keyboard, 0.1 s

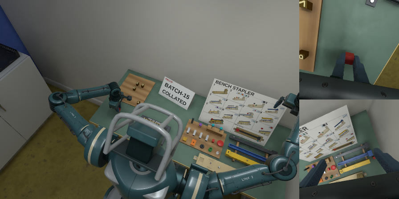R 655 819 525, 17 96 24, 82 0 -58, 110. L -194 1136 751, 1 100 1, -37 1 -93, 19. Base. Camera 1203, 1 81 59, 100 -1 0

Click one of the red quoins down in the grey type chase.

L> d27 s12 x19
